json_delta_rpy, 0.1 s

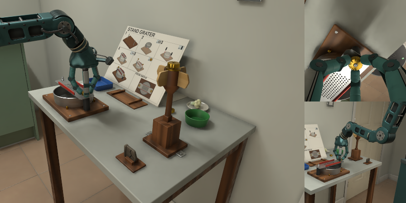R 483 144 91, 0 0 -100, -84 -54 0, 21, tips 0 -18 153, 17 10 153, -16 9 152. Base. Camera 455 -629 411, 31 85 -42, 95 -31 7

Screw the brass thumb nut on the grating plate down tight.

{"arm": {"grip": 0.16}}
